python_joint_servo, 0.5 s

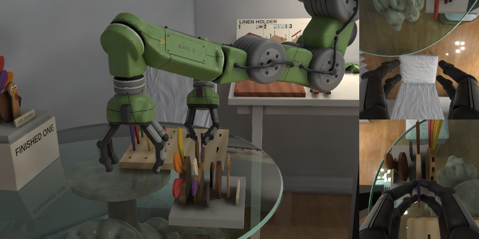R joints -30 -29 82 52 59 -111 69, 410 104 156, 0 45 -89, 100 0 0, 0, tips 18 -8 146, 18 8 146, -18 8 146, -18 -9 146. L joints 36 18 73 20 57 -144 21, 502 502 259, 0 0 -100, -100 0 0, 79, tips 18 48 147, 18 -47 147, -18 -47 147, -18 47 147. Torso joints 717. Base. Camera 267 1365 651, 15 -93 -32, -99 -15 -3
right.servo_j([-0.520, -0.513, 1.436, 0.914, 1.028, -1.933, 1.198])
right.gripper.move(0.000)
right.move_thumb(0.018, -0.008, 0.146)
right.move_index(0.018, 0.008, 0.146)
right.move_middle(-0.018, 0.008, 0.146)
right.move_ring(-0.018, -0.009, 0.146)
left.servo_j([0.628, 0.321, 1.277, 0.343, 1.003, -2.515, 0.368])
left.gripper.move(0.079)
left.move_thumb(0.018, 0.048, 0.147)
left.move_index(0.018, -0.047, 0.147)
left.move_middle(-0.018, -0.047, 0.147)
left.move_ring(-0.018, 0.047, 0.147)
torso.move(0.717)
base.move(0.000, 0.000, 0.000)

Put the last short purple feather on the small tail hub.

right.servo_j([-0.529, -0.500, 1.418, 0.907, 1.015, -1.912, 1.191])
right.gripper.move(0.002)
right.move_thumb(0.018, -0.010, 0.146)
right.move_index(0.018, 0.009, 0.146)
right.move_middle(-0.018, 0.009, 0.146)
right.move_ring(-0.018, -0.010, 0.146)
left.servo_j([0.628, 0.322, 1.275, 0.343, 1.003, -2.514, 0.367])
left.gripper.move(0.080)
left.move_thumb(0.018, 0.047, 0.147)
left.move_index(0.018, -0.048, 0.146)
left.move_middle(-0.018, -0.048, 0.147)
